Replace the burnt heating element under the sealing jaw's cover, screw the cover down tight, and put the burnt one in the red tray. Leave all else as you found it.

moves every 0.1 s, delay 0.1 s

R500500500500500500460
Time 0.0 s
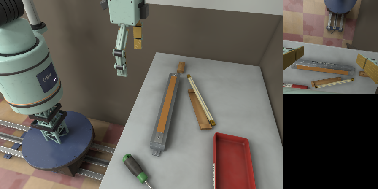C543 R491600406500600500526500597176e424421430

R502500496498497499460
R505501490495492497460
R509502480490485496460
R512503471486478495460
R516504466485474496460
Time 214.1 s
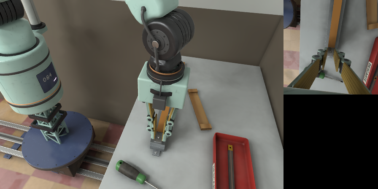C543 R516628346500600500597500474030e452454390

R494483496503514488500
R493490496503519485500
R492495494504523485500
R491497493505524487500
R491498493506523489500
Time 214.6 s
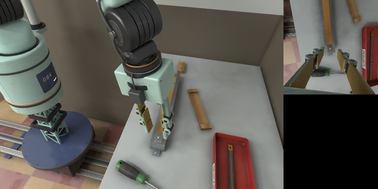C543 R513621344521598501584482449051e439445389

R490498493507523490500
R491498493508523491500
R491499493508523492500
R491500494509523493500
R490500494509524493500
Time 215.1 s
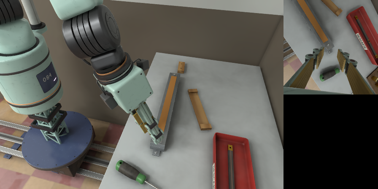C543 R508620341537593500552479417051e431442384

R491500493508524493500
R491500494507524493500
R491501493507524494500
R490502494507523494500
R491503494507522493500
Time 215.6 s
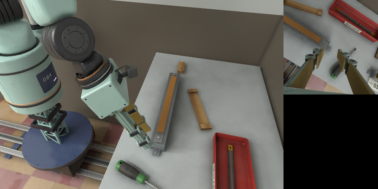C543 R503620337547588494510488401051e426441381

R491503493507522493500
R490504493507522492500
R492504494506521490500
R492504494505520488500
R490505493503518485500
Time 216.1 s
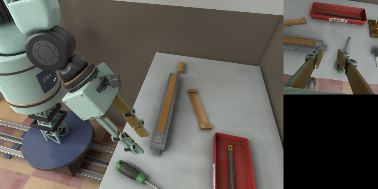C543 R499622334555582485470503405051e424442377

R488508491500516482500
R487510489495512481500
R487510489491508482500
R488510490488504484500
R489510492486501485500
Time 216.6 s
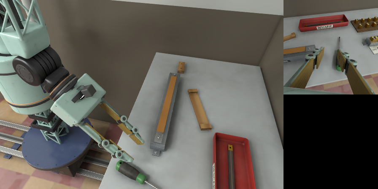C543 R492625329571563468450513414051e428454363

R490510493486500486500
R491510493486500486500
R492510494486500487500
R493508495488500488500
R495506497490500490500
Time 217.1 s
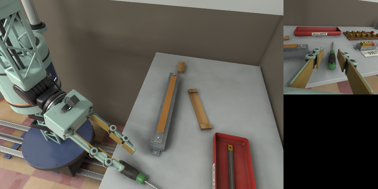C543 R487630325581538455450503413051e434484340

R497504498493500493500
hold
hold
R501500501
hold
